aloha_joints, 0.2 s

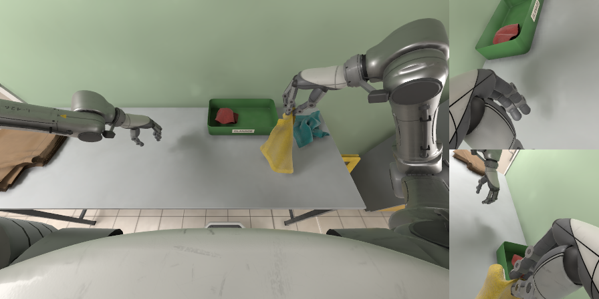R joints 30 51 1 144 85 -91 12, 471 -202 1107, 7 13 -99, 51 85 15, 0, tips 17 39 135, 27 54 136, 7 57 136, -11 51 132. L joints 91 86 -126 129 60 -20 24, 502 322 904, -9 10 -99, -63 76 14, 50, tips 13 -18 134, 25 -84 135, 7 -84 135, -12 -84 132. Torso joints 739. Base. Head 0 57. Camera 124 0 1424, 54 0 -84, 0 -100 0
[1.595, 1.492, -2.204, 2.253, 1.055, -0.341, 0.415, 0.48, 0.013, -0.018, 0.134, 0.025, -0.084, 0.135, 0.007, -0.084, 0.135, -0.012, -0.084, 0.132, 0.526, 0.885, 0.025, 2.518, 1.492, -1.595, 0.214, 0.00, 0.017, 0.039, 0.135, 0.027, 0.054, 0.136, 0.007, 0.057, 0.136, -0.011, 0.051, 0.132, 0.739, 0.000, 0.000, 0.000, 0.001, 0.999]

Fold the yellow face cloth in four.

[1.597, 1.493, -2.206, 2.253, 1.058, -0.340, 0.413, 0.48, 0.013, -0.018, 0.133, 0.024, -0.084, 0.135, 0.007, -0.084, 0.136, -0.012, -0.085, 0.132, 0.631, 0.628, 0.065, 2.520, 1.386, -1.882, 0.286, 0.00, 0.020, 0.062, 0.126, 0.021, 0.041, 0.130, 0.006, 0.049, 0.132, -0.011, 0.051, 0.132, 0.738, 0.000, 0.000, 0.000, 0.002, 0.998]
